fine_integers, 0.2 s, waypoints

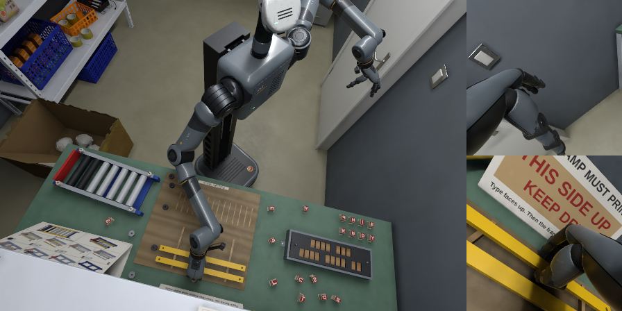R 401 -653 32, 0 0 -100, 52 -86 0, 18, tips 16 30 123, 25 64 125, 6 64 124, -13 40 64. L 399 442 324, 0 0 -100, -90 -43 0, 96, tips 17 13 122, 29 -106 123, 6 -107 125, -18 -107 121. Base. Camera 426 -621 1178, -23 37 -90, 72 68 9
40119,-65257,3163,-30240,-8400,-19,1785,1648,2954,12330,2504,6384,12458,560,6396,12426,-1317,4036,6421,39903,44176,32413,-26576,16742,-38,9600,1686,1265,12195,2906,-10597,12349,560,-10689,12459,-1799,-10703,12099,0,0,0

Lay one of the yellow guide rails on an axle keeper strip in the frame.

39904,-65278,5551,-30166,-8376,13,419,1749,4025,12059,2500,5862,12332,560,5985,12297,-1317,4036,6121,39943,44174,32469,-26577,16743,-42,9600,1686,1263,12196,2906,-10596,12349,560,-10688,12460,-1799,-10704,12098,26,0,-7
